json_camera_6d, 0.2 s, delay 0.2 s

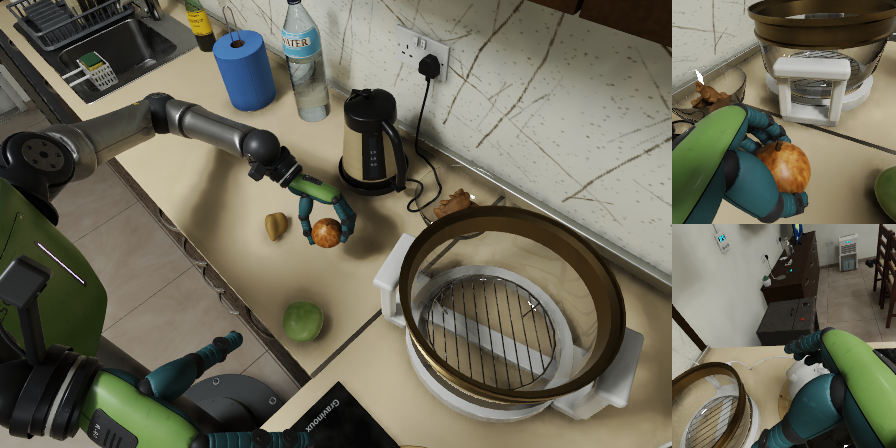R -66 149 390, 70 -4 72, 59 60 -54, 96, tips 15 -12 123, 21 106 124, 4 106 125, -13 107 122, -28 104 102. L -15 26 891, 17 93 32, -97 11 21, 51, tips 15 -13 124, 21 -78 125, 4 -79 125, -13 -72 122, -28 -74 109. Camera 815, -11 -59 -80
{"right": {"position": [-0.066, 0.149, 0.390], "rotation": [0.412, -0.796, -0.444, 0.589, 0.604, -0.537], "gripper": 0.096, "thumb": [0.015, -0.012, 0.123], "index": [0.021, 0.106, 0.124], "middle": [0.004, 0.106, 0.125], "ring": [-0.013, 0.107, 0.122], "little": [-0.028, 0.104, 0.102]}, "left": {"position": [-0.015, 0.026, 0.891], "rotation": [-0.158, 0.343, -0.926, -0.973, 0.106, 0.205], "gripper": 0.051, "thumb": [0.015, -0.013, 0.124], "index": [0.021, -0.078, 0.125], "middle": [0.004, -0.079, 0.125], "ring": [-0.013, -0.072, 0.122], "little": [-0.028, -0.074, 0.109]}}

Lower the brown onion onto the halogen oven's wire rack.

{"right": {"position": [-0.066, 0.149, 0.390], "rotation": [0.411, -0.796, -0.444, 0.589, 0.604, -0.537], "gripper": 0.096, "thumb": [0.015, -0.012, 0.123], "index": [0.021, 0.106, 0.124], "middle": [0.004, 0.106, 0.125], "ring": [-0.013, 0.107, 0.122], "little": [-0.028, 0.104, 0.102]}, "left": {"position": [0.025, -0.001, 0.810], "rotation": [-0.075, 0.419, -0.905, -0.984, 0.116, 0.135], "gripper": 0.036, "thumb": [0.016, -0.030, 0.122], "index": [0.021, -0.067, 0.124], "middle": [0.004, -0.071, 0.124], "ring": [-0.013, -0.070, 0.121], "little": [-0.028, -0.073, 0.109]}}
